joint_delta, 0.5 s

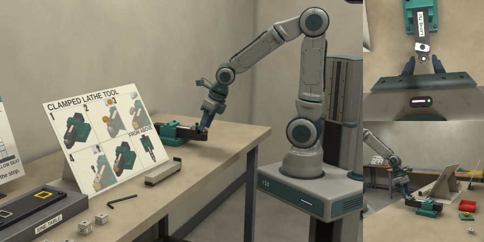R joints 57 -7 10 136 -9 30 20, 297 -285 936, 18 -33 -93, -87 -48 1, 44. Torso joints 402. Base. Camera 1290 1109 1388, -52 -82 -25, -84 54 0

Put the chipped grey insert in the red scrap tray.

R501513503511488477512481 B500500500
